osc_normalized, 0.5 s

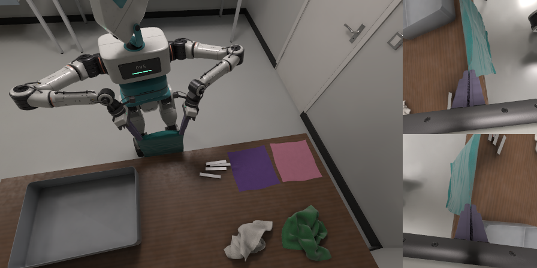R 424 -105 986, 40 28 -87, 92 -15 37, 2. L 460 110 985, 29 -39 -87, -92 15 -37, 2. Base. Camera 987 -40 1888, -46 23 -86, 35 93 6

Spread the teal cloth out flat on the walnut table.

[0.000, 0.000, 0.000, 0.000, 0.000, 0.000, 0.95, 0.006, 0.003, 0.000, 0.000, 0.000, 0.000, 0.95, 0.000, 0.000, 0.000]
